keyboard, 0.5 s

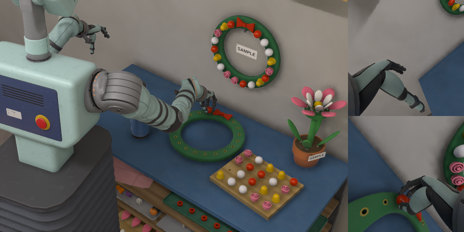R 140 1288 1645, 14 99 2, 63 -11 77, 14, tips 9 25 104, 25 48 104, 3 55 105. L -294 1050 1757, 14 97 22, -52 26 -81, 81, tips 13 10 103, 18 -89 104, 3 -90 105. Base. Camera 2021, 0 63 78, 100 0 0

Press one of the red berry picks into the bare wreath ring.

R> d1 r17 s2 z7 thumb -6 -32 12 index 9 15 5 middle -1 18 7
